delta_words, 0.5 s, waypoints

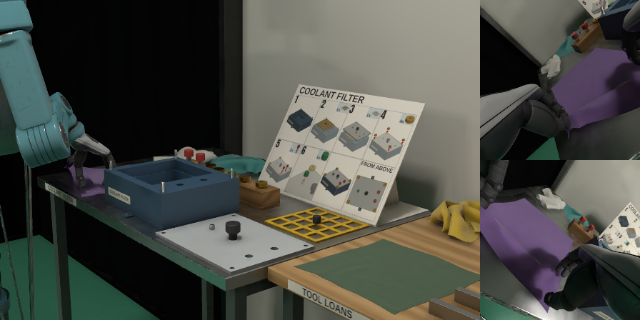R -379 481 1700, -5 100 -3, 88 5 46, 44, tips 15 17 124, 21 77 125, 4 77 125. L -475 460 1867, 0 100 0, -79 0 -61, 0, tips 19 -43 123, 22 -56 126, 5 -47 122. Base. Camera 511, 0 24 97, 100 0 0

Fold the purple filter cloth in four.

R down 12 open 2t500499500i500501500m500501500 Lt500473486i498524489m500504498 B500500500
